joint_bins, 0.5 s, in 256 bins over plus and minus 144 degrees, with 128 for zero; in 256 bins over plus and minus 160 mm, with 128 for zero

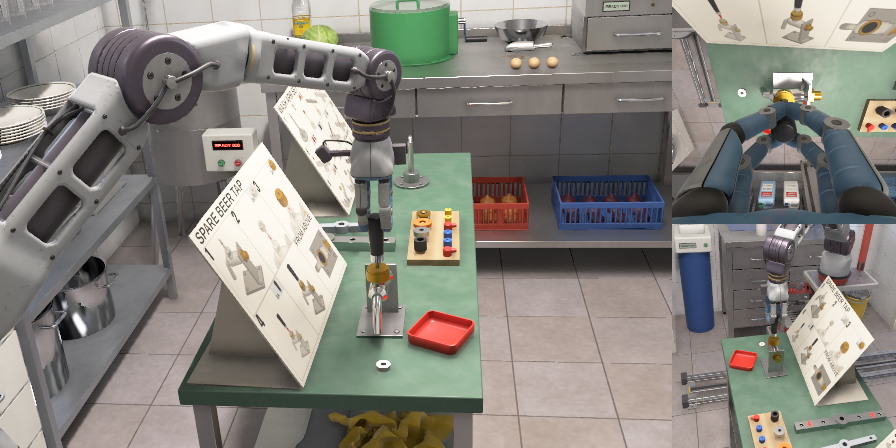R joints 41 46 62 0 73 -42, 782 -464 204, 0 0 -100, 100 1 0, 0, tips 19 -3 145, 18 6 145, -18 4 145, -18 -5 145. Torso joints 463. Camera -429 -574 754, 90 13 -41, 11 -99 -7

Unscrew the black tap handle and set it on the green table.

128 128 128 128 128 73 0 128 128 128 128 128 128 128 128 128 128 128 128 128
